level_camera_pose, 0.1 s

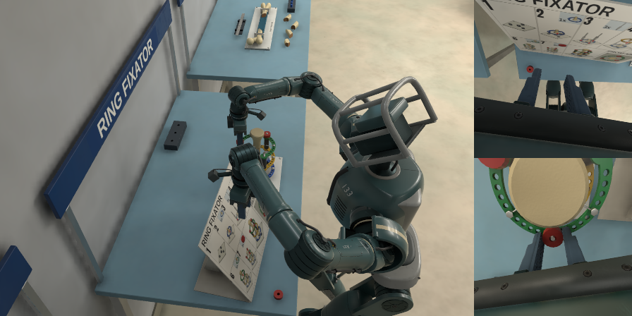R -20 1071 1211, 0 100 0, 6 0 -100, 29. L -5 944 767, 0 100 0, 33 1 94, 36. Base. Camera 1245, -2 69 72, 100 3 0
R495768553500600500506500400029 L499736442500600500533501594036 B500500500

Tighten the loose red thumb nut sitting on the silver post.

R495768553500600500458500409000
